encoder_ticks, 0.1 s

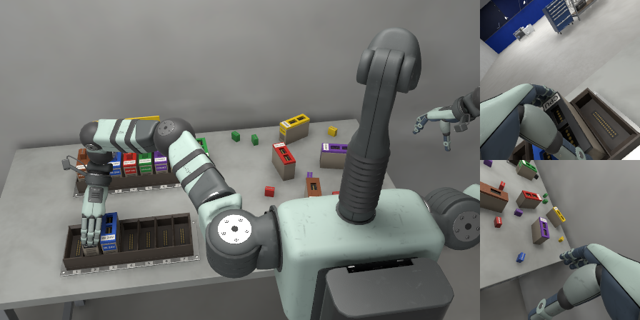R joints 152 81 48 106 68 -16 -89, 452 -381 1072, 0 0 -100, 87 49 0, 81, tips 13 -10 103, 18 89 104, 3 90 105, -11 90 102. L joints 101 13 -67 61 -68 -62 -164, 383 549 947, -2 25 -97, 100 -1 -2, 81, tips 12 16 101, 18 -93 101, 3 -92 104, -10 -93 100. Torso joints 755. Base. Camera -503 284 1873, 76 -11 -64, -15 -99 0
3773,2967,2591,3255,2822,1868,1032,81,13,-10,103,18,89,104,3,90,105,-11,90,102,3200,2197,1290,2738,1274,1339,182,81,12,16,101,18,-93,101,3,-92,104,-10,-93,100,755,0,0,2048

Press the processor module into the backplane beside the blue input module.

3771,2963,2591,3254,2819,1867,1034,81,13,-10,103,18,89,104,3,90,105,-11,90,102,3179,2207,1306,2721,1286,1345,187,81,10,-4,105,17,-73,106,3,-80,105,-10,-87,102,755,0,0,2048
